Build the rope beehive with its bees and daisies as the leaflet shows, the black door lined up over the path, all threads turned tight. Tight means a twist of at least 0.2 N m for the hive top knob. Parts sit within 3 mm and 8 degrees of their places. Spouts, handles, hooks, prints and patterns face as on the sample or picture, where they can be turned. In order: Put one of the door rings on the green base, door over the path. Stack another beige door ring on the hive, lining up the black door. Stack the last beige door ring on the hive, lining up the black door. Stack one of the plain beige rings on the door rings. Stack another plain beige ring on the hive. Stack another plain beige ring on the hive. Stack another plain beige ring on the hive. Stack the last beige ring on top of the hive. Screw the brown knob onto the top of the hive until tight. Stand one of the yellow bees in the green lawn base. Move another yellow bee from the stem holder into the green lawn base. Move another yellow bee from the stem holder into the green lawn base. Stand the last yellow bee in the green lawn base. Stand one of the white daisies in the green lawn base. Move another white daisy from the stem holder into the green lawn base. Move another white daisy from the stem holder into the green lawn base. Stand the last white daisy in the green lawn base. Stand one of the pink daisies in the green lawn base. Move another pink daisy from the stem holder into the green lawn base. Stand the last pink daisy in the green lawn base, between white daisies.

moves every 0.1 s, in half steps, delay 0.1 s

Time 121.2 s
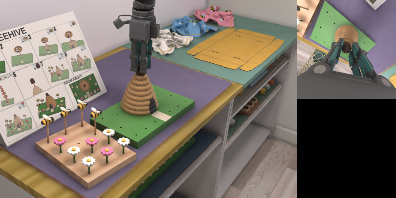C530 R498617513499600500532500595026e574486455

hold
hold
R500498500500498500500
R500494500500484500500
R500492500500466500500e518488529
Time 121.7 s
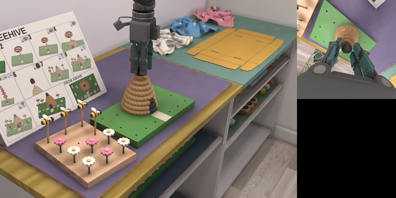C530 R498617513500600500531500595035e575486456

R500492498500446500500e525486548
R500496500500428500500
R500500500500410500500
R500500500498398500500
R500498500498404500500e534494586
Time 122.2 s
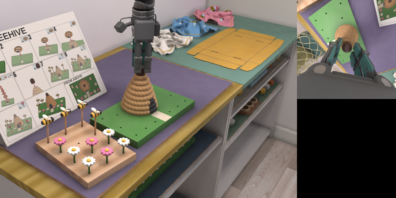C530 R498616513500600500457500590035e582483472

R500498500500418500500
R500500498500438500500
R498500498500456500500
R500500500500478500500
R500500500498494500500
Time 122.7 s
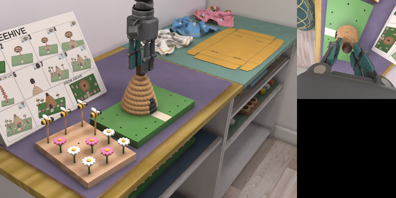C530 R498616513500600500418500557035e587483485

hold
R500498498500500500479
hold
hold
hold
